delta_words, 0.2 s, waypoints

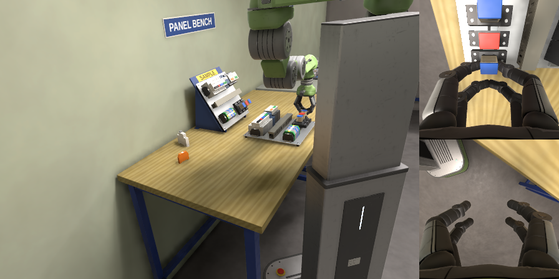R 699 483 1341, 0 100 0, 5 0 100, 64, tips 19 -40 146, 18 40 146, -18 40 146, -18 -40 146. L 466 540 1403, 0 100 0, -82 0 57, 20, tips 19 18 145, 18 -19 145, -18 -4 140, -18 5 140. Base. Camera 614, -4 42 90, 99 10 0

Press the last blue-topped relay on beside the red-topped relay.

R away 1 open 1i500500500m500500500r500501500 L left 2 down 15 near 3 tipaway 0 close 15t499458472i500555458m500538467r500461467 B500500500
